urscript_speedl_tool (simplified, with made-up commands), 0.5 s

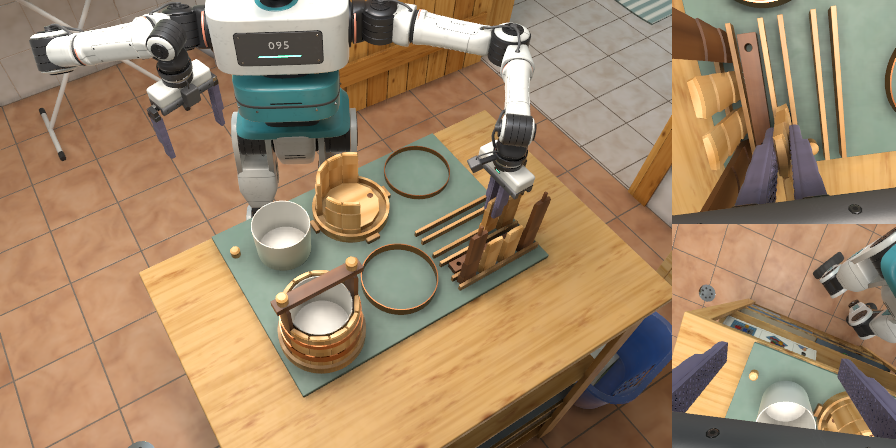R -339 1003 973, 0 100 0, 71 0 70, 128. L 340 1156 869, 0 100 0, -51 0 86, 14. Base. Camera 1282, -2 81 58, 100 2 0

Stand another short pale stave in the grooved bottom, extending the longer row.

right: speedl(in_tool([0.000, 0.000, 0.000, 0.00, 0.00, 0.00]), a=5)
right: rq_move(0)
left: speedl(in_tool([0.000, 0.002, -0.016, 0.00, 0.00, 0.02]), a=5)
left: rq_move(255)
set_base([0.000, 0.000, 0.000])
